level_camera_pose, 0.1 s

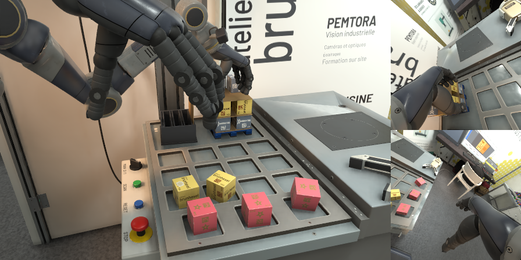R -48 117 287, 0 100 0, 100 0 -4, 96, tips 15 -12 123, 21 106 124, 4 106 125, -13 107 122, -28 104 102. L 100 277 791, 1 100 0, -91 1 -41, 58, tips 15 -10 125, 21 -83 125, 4 -83 126, -13 -84 122, -28 -85 110. Base. Camera 1157, -1 44 90, 100 2 0
R488529322500600500600500496096t500500500i500500500m500500500r500500500l500500500 L525569448501600500409501459058t500500500i500500500m500500500r500500500l500500500 B500500500

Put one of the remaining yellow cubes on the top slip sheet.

L522574435500600500414500449058
